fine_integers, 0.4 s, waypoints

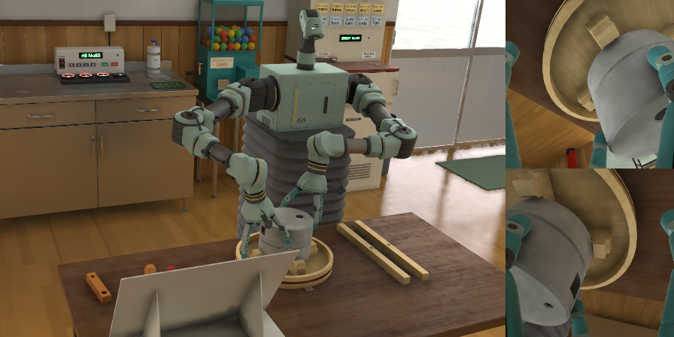R 489 -358 117, -11 27 -96, -58 -80 -16, 142, tips 0 -73 150, 71 41 146, -79 25 145. L 401 -169 119, 13 -23 -96, 99 -8 15, 141, tips 0 72 150, 71 -41 147, -77 -26 146. Base. Camera 1938 -1101 958, -84 40 -36, 41 91 7
48888,-35805,11715,-27734,8616,2677,14210,0,-7256,14997,7140,4120,14622,-7901,2503,14549,40058,-16923,11858,21375,19330,-914,14075,0,7162,14980,7108,-4104,14653,-7727,-2568,14593,0,0,0

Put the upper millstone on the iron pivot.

49086,-35607,11980,-27662,8776,2718,12966,0,-8172,14642,7137,4109,14628,-6703,2312,14925,40294,-16998,12084,21286,19359,-980,13403,0,7571,14853,7110,-4105,14652,-6468,-2102,15032,18,21,5
